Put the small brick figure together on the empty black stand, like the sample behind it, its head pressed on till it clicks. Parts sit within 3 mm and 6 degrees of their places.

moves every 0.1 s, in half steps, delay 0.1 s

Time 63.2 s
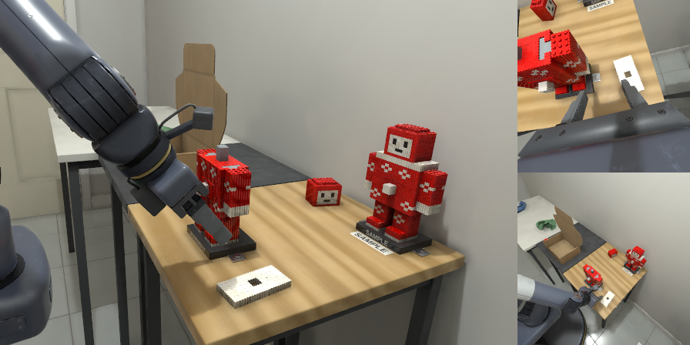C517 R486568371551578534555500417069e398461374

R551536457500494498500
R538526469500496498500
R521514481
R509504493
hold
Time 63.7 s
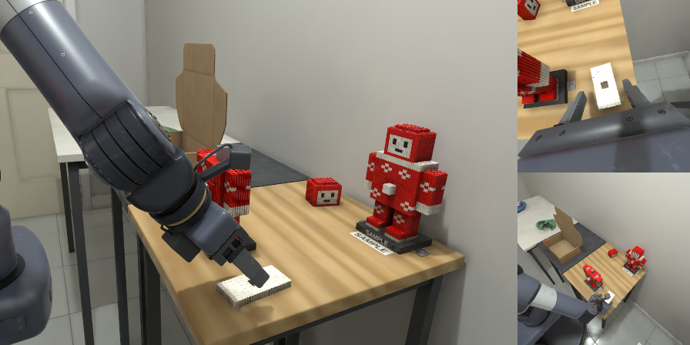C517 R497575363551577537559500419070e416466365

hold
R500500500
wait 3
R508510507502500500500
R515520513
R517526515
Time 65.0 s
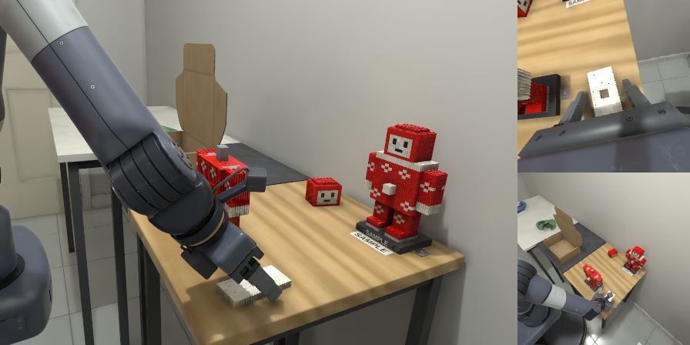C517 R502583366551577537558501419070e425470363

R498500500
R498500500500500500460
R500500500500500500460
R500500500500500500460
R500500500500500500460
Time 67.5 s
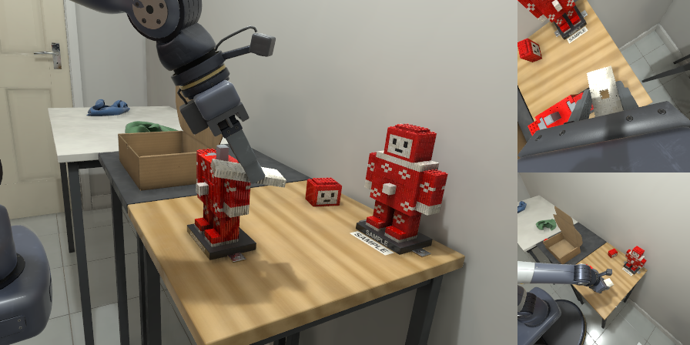C517 R497543374547588509518501402047e393461378

R481458539501560508500
R481478541502562504500
R479494543502562498500
R479502543500562494500
R481506539497562492500
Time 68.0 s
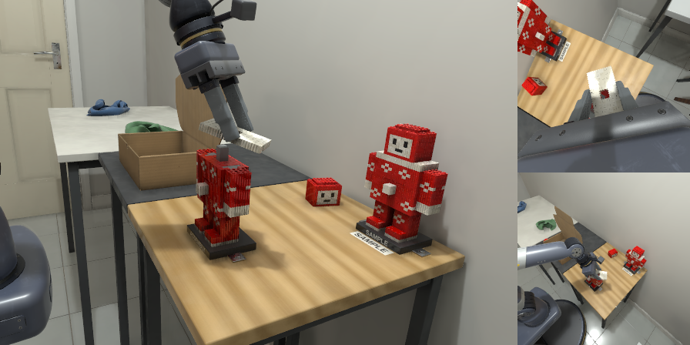C517 R492535386541590483462500407047e388461379

R481506537493560489500
R481508537489560485500
R482510535485556483500
R484510529485546485500
R489506521489534489500
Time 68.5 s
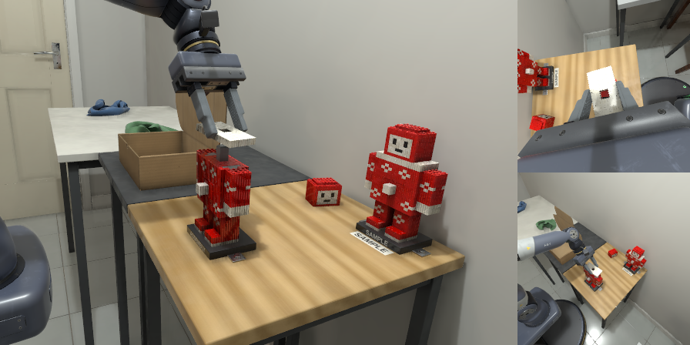C517 R487537396535581453420500440047e396461383

R491504509494520496500
R496502504498508500500
R498500500500504500500
hold
R500500498500500500500
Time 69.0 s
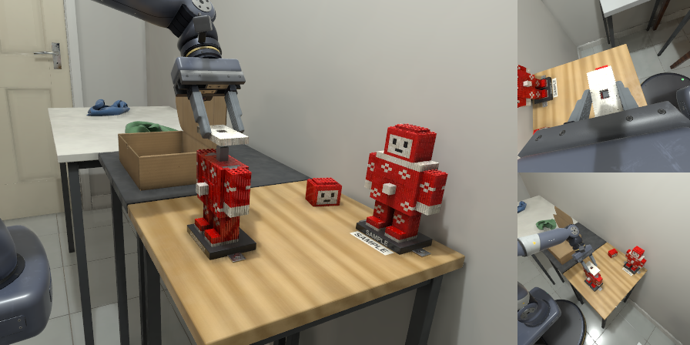C517 R485538398531577445413500451047e401462387

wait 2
R502508496
R502516494500500502500
R502516494
R502514498
R500516500
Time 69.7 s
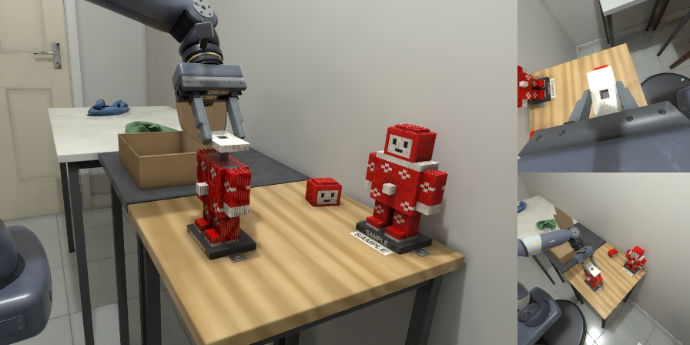C517 R486541397530578445413499451047e402462388

R500520500
R500522498
R500524498
R500518500
R500510500
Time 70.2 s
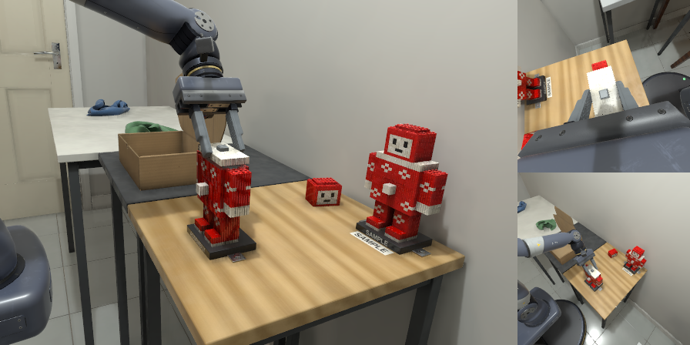C517 R486546397530578445413499451047e404463389

hold
hold
hold
R500504498500500500513
hold
hold
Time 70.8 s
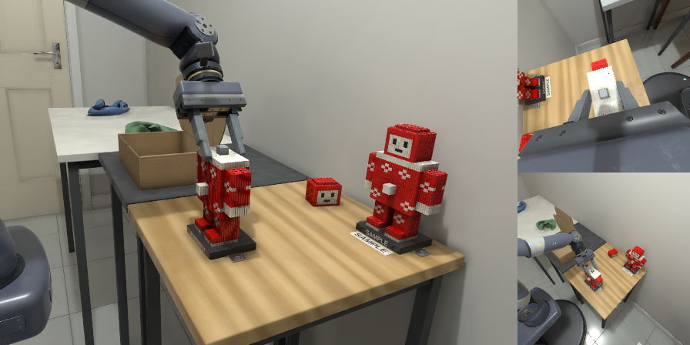C517 R486547397531577444413499451053e405463389

hold
hold
hold
hold
R495472514500498500500
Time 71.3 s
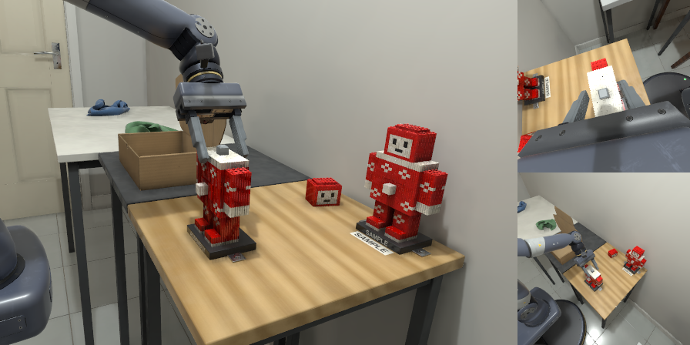C517 R486548397530577444413499451060e405463390

R500446530500492500500
R529446550502472500500
R562464566502452500510
R581480578500440500500
R585494580500438500500
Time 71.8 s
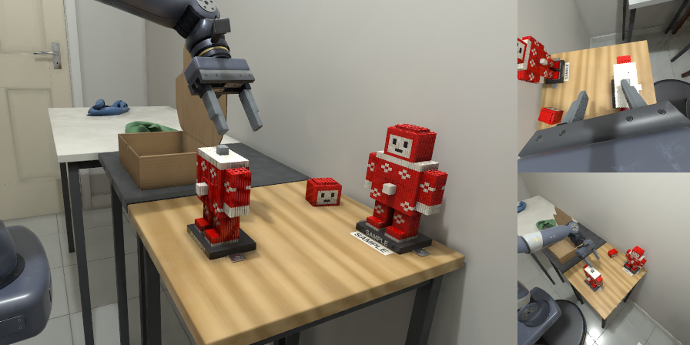C517 R494537410543578454428499431068e403463390

R587502582500436500500
R585508582502436500500
R579524580502438500500
R575540575502442498500
R567560569502446498500
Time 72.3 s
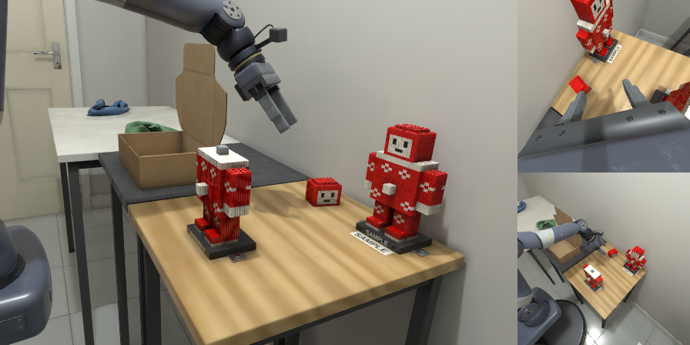C517 R517541432560579486478499402070e413466395

R558574560500454500500
R549586551500460500500
R543590545502464500500
R534578534502470500500
R524558526500478500500
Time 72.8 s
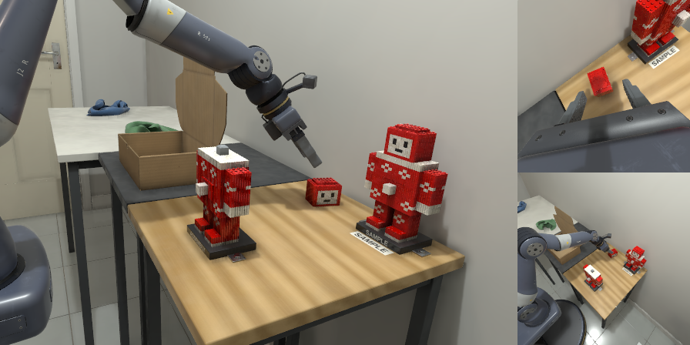C517 R531562447561579510517500401070e429474403

R515534515500488500500
R506514504
R500502500502498500500
hold
hold
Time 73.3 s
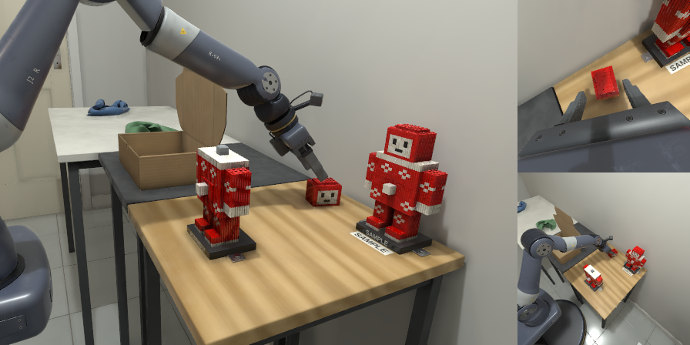C517 R534568450559579516525500403070e435479405

R498500498
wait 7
R508516501
R518536501498500500500
R522542501
R520538503
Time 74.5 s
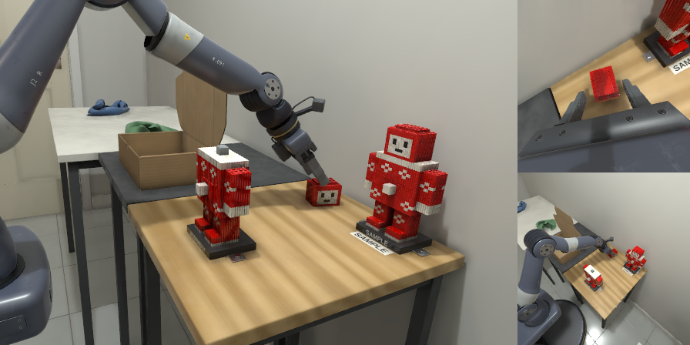C517 R535573450559579515525500403070e438481406

R518534503500502500500
R516530503
R508518501500500500500
hold
R498498498
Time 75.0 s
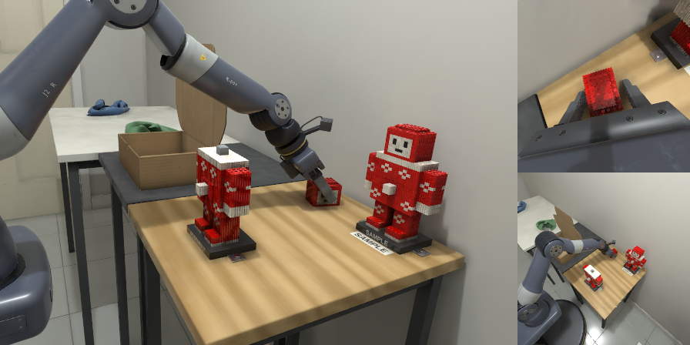C517 R540581451559579514524499403070e444487409

R498498500500500500460
R500498500500500500460
R500498498500500500460
R498498498500500500460
R498498498500500500460
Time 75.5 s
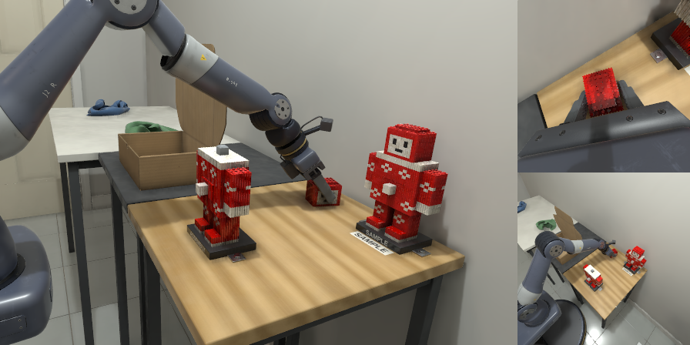C517 R540581451559579514525499403052e444487409

R498498500500500500490
R498498498500500500490
R498498498500500500490
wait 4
R496472496500502500500
R489446487500508500500
